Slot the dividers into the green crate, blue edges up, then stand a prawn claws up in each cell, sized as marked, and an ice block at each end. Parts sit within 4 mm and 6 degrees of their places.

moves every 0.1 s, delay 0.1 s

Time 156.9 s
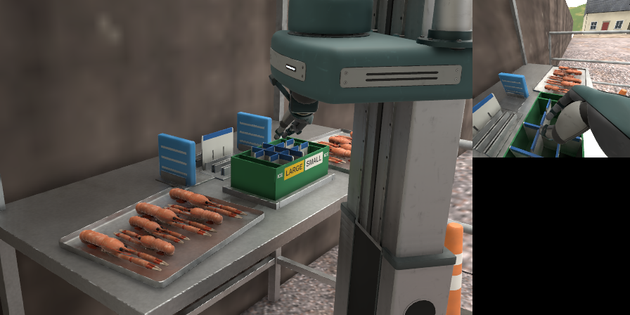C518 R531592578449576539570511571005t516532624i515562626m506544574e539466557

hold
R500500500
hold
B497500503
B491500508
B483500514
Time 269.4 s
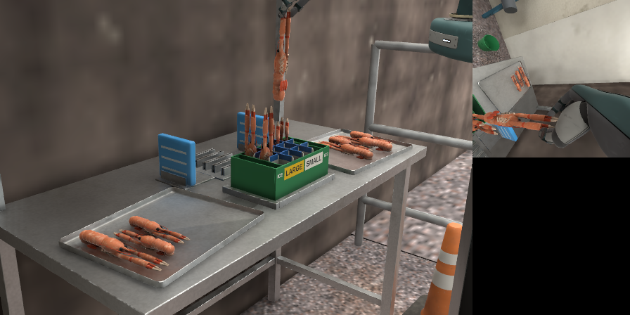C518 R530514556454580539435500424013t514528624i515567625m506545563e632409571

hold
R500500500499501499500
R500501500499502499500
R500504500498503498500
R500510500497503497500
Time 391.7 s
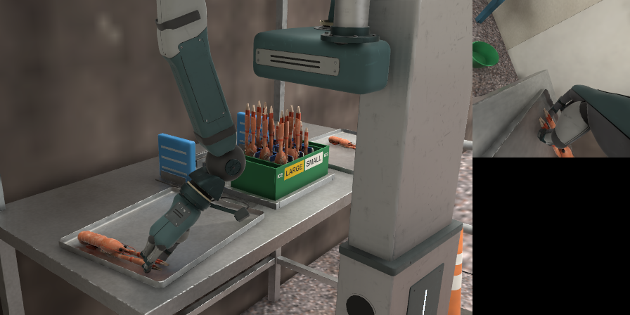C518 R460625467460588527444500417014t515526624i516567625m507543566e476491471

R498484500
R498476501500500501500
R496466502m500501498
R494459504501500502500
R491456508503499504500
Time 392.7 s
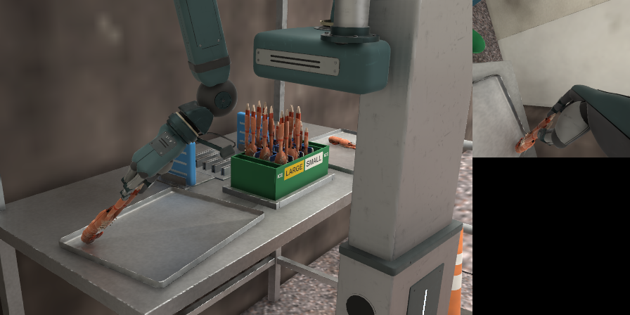C518 R448587476446577534446499416015t516526624i515566625m507544563e481456481

R465467523505502507500
R464467522504503506500
R465463521503504504500
R468459518502504502500
R474454513501503501500
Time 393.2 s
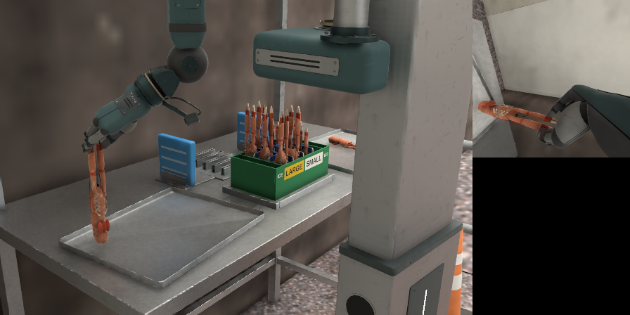C518 R429568486442570542442500419015t516526624i515566625m507544563e488441492

R480450509500503500500
R486447506499503500500
R491445504499503500500
R498445505497504498500
R504446506495506496500
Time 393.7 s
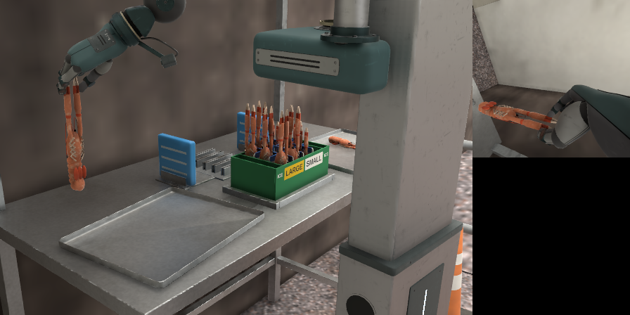C518 R422540490445572543437499422015t516526624i515566625m507544563e508422498

R509449509492509495500
R514453512488512493500
R518462514485516491500
R520471517483520489500
R519481518482522488500
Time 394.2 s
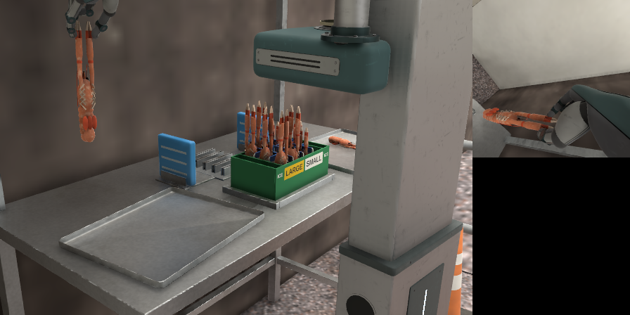C518 R431518495467588535419493442015t516526624i515566625m507544563e533410503

R518487518482524489500
R517493518483524489500
R516497519483525489500
R516499519484526490500
R516499518484526491500
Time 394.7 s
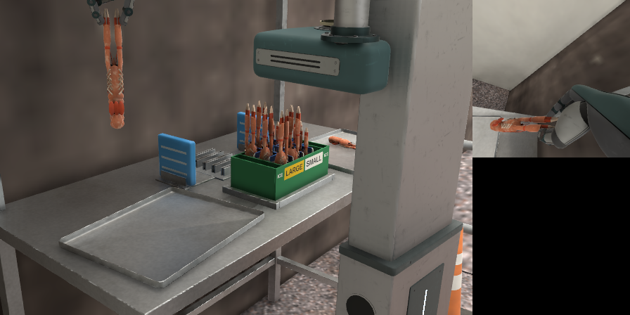C518 R442514504497599512401499485015t516526624i515566625m507544563e541409505

R516499518485527491500
R516499519486527491500
R516500519486528491500t500512497i502489497m500501500
R516500518487528492500
R517500518488528492500
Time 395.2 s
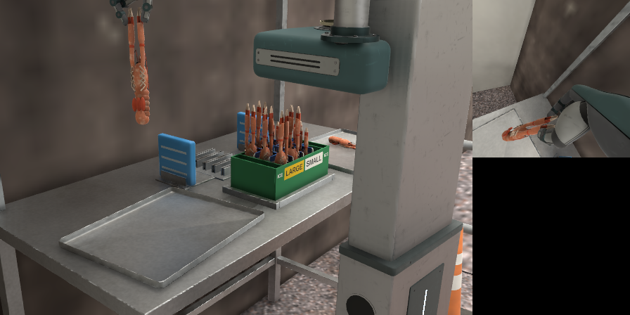C518 R451514511511598482408517534015t515526624i515566625m507545563e545408506

R517500518488529492500
R518501518489529492500
R518501518490529493500
R518500518490529493500
R518500517491530493500
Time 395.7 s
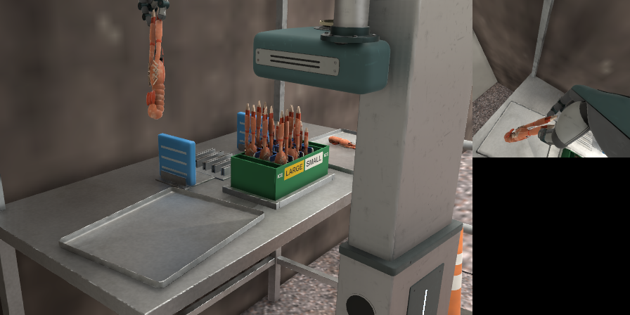C518 R460514519507590456441539571015t515526624i515566625m507545563e548408506

R518500517491530492500
R518500517492530492500
R519500517493530493500
R520501516493530493500
R520500516494530492500
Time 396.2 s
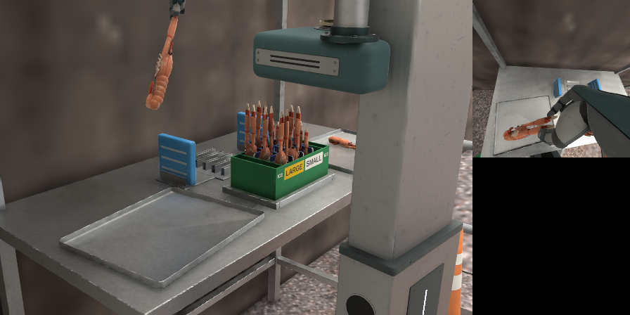C518 R470514527489582444493555583015t515526624i515566625m507545563e551408506

R521500517494530491500
R522501519494530490500
R524501520495530490500
R526500521495529490500
R528499522495529489500
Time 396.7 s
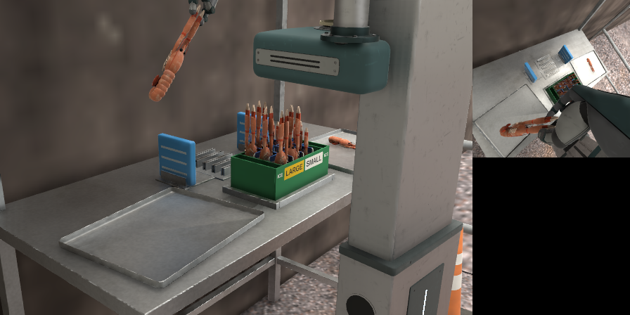C518 R482514537471580447546560565015t515526624i515566625m507545563e551408506

R529500522495529488500
R529500522494529488500
R529500522494529487500
R529500522494529487500
R529499523494528487500
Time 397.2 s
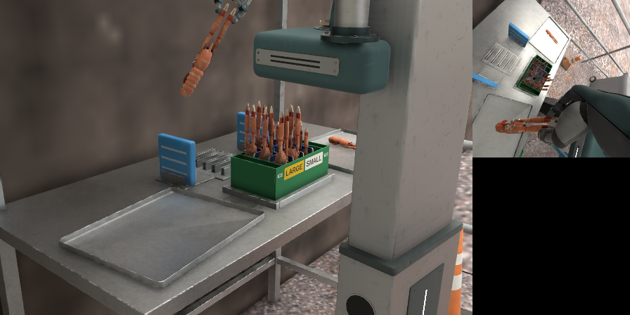C518 R498514551463582457584549522015t515526624i515566625m507545563e548408511

R529500523494528487500
R528500523494528487500
R528500523494528486500
R528500524493528486500
R528500524493527486500t502512497
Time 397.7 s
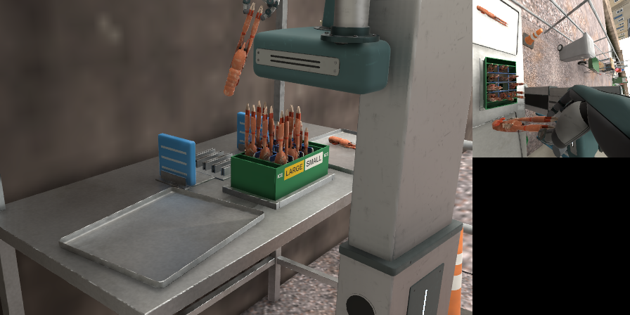C518 R515514564464587467591526469015t515526624i515566625m507545563e544410523

R527500523492524487500
R525500521493522488500
R520500517494518490500
R515500512495513492500
R509500508497508495500
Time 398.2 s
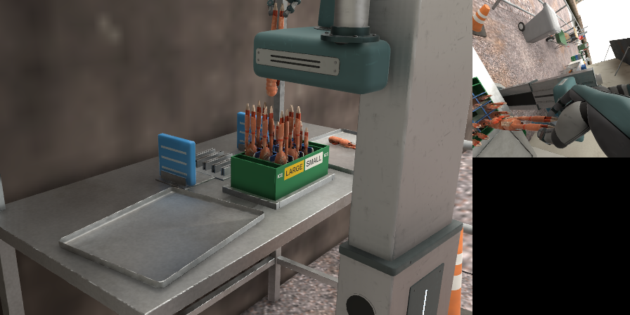C518 R528514575470590468577503436014t516526624i515566625m507545563e543415537

R504500504499504497500
hold
R500500500
R500500500500500500500
hold
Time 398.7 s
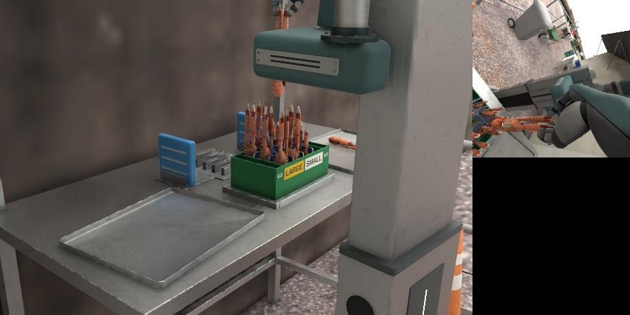C518 R529514576471590468574500433014t516526624i515566625m507545563e543415539

hold
R500503500
R500508500
R500516501
R500524502
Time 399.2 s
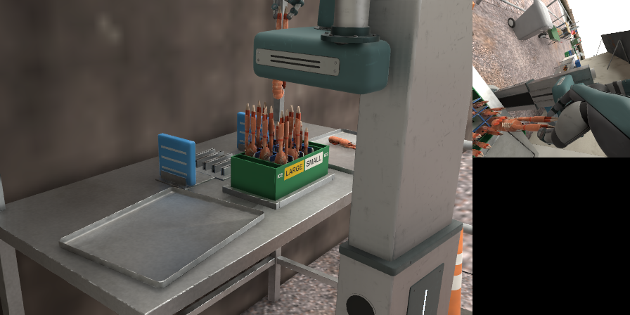C518 R529518576471590468574500433014t516526624i515566625m507545563e543417541

R501533502
R501540501500501499500
R501542500
R500540500500500500500
R501533500
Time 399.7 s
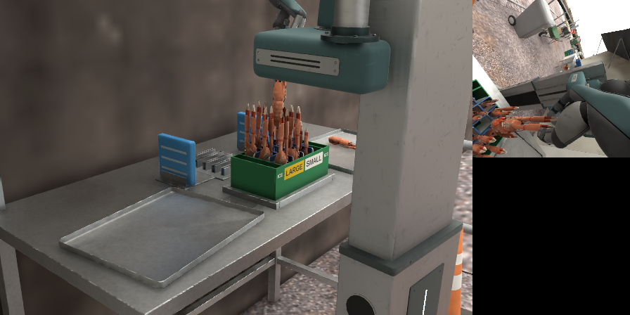C518 R529539576471590468573499432014t516526624i515566625m507545563e539424553

R501525500t499512497
R501516500
R500509500
hold
hold
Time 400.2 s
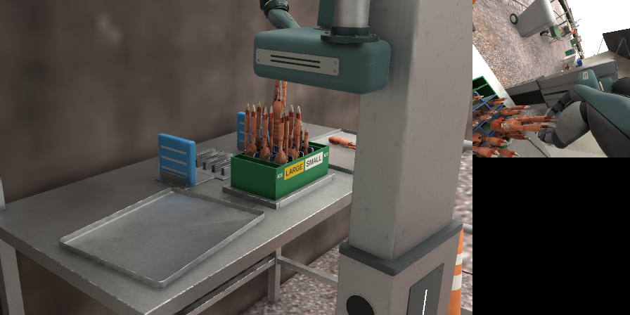C518 R529547576471590468573500432014t515526624i515566625m507545563e538428558

hold
R501502500
R501506501500501500500
R502511501
R502516501500501500500
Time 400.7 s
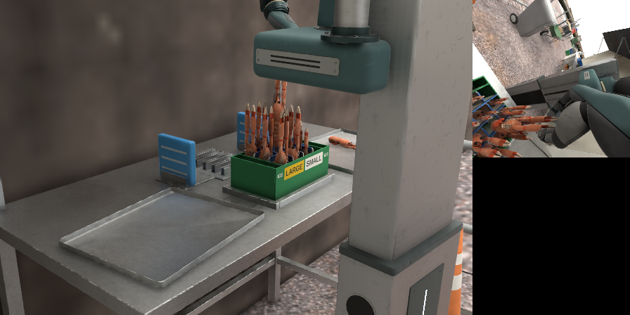C518 R530550577471590468573500431014t515526624i515566625m507545563e537430560

R502524501
R502531500500501500500t502512497
R501537500
R500539501
R499534500
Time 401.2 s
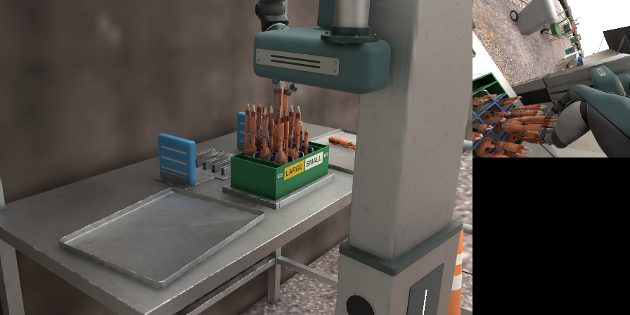C518 R531567577470590468572499431014t516526624i515566625m507545563e535441570

R500527500
R500518500
R500512499
R500506500
hold
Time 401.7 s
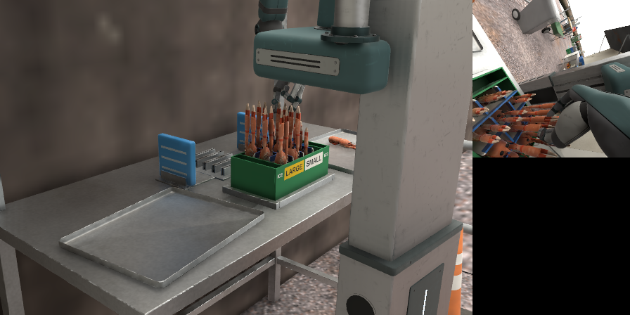C518 R531576577470590468572499431014t515527624i515566625m507545563e534448574

hold
R500498500
R500496500
R499495500
R499496500
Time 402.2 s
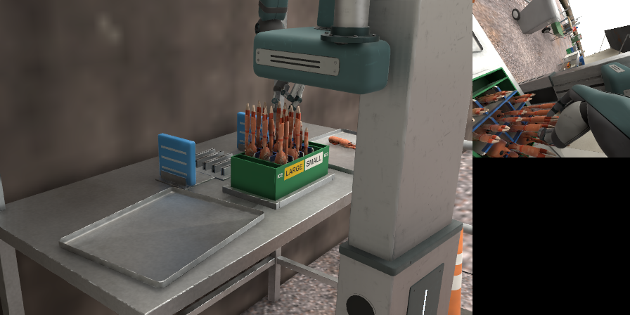C518 R530575577470590469572500431014t516526624i515566625m507545563e534447573

hold
hold
R499501501500500500500
R499503501
R500504500
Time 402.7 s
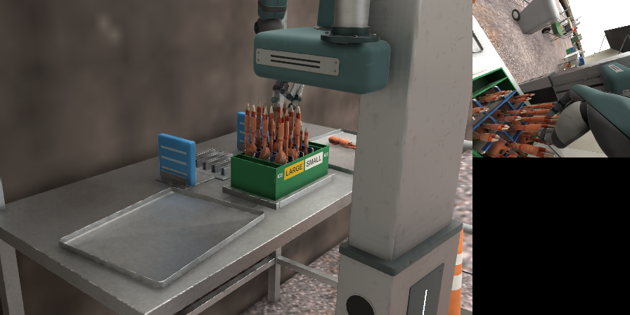C518 R530575577471590469572499431014t516526624i515566625m507545563e533447573

R500504500
hold
hold
R499501499
R499501498501500500500t501509498i501492498
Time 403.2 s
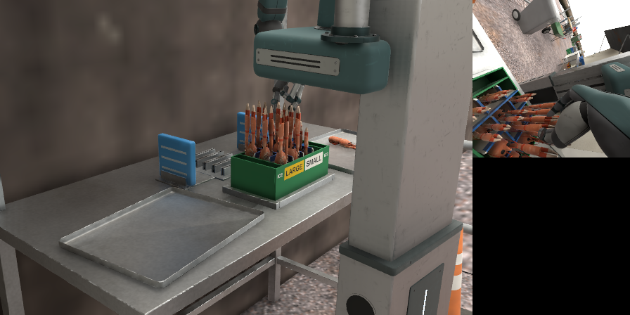C518 R530576577471590469572499431014t515526624i515566625m507545563e533448574

R499501498t500503500i500497500
Rt500499500i500501500
Rt500497500i500503500
Rt500496500i500504500
hold
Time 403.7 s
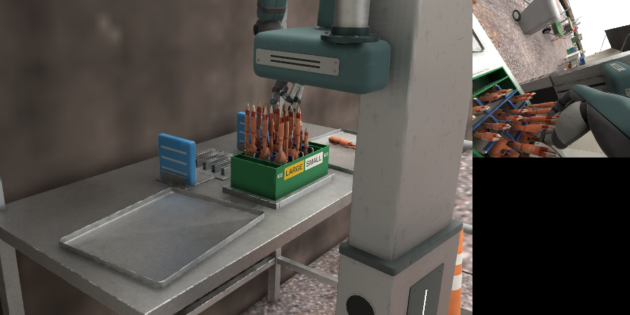C518 R530577577471591469572500431019t515523624i515570625m507545563e533447574

Rm500500501
Ri500502500m500499505
Rm500499506
Rt500499500m500500506
R500499500m500500506
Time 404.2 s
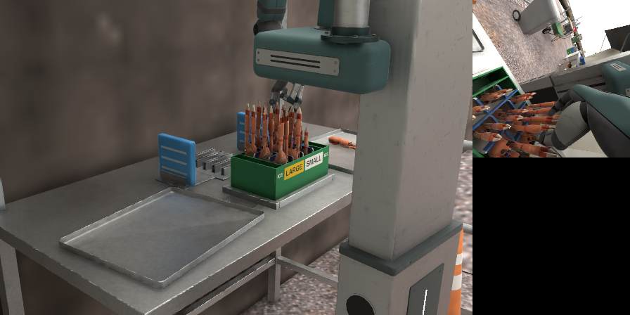C518 R530577577471591469572500431022t515522624i515573625m507544569e533447574

R500493500m500499505
R500486500m500500502
R500480500m500500502
R500477500
R500479500
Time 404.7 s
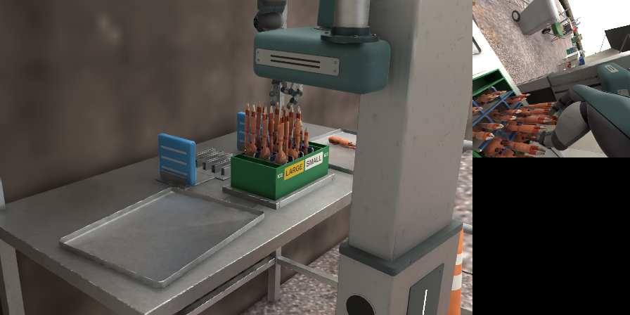C518 R530569577471591470572500431022t515521624i515573625m507544574e534441570

R500484500
R500491500
hold
hold
hold
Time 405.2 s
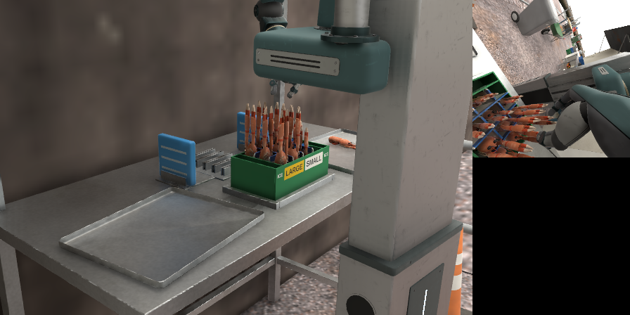C518 R530564577471591469572500431022t515521624i515573625m507544574e535438567

hold
hold
B500500497
B502500487
B504500472
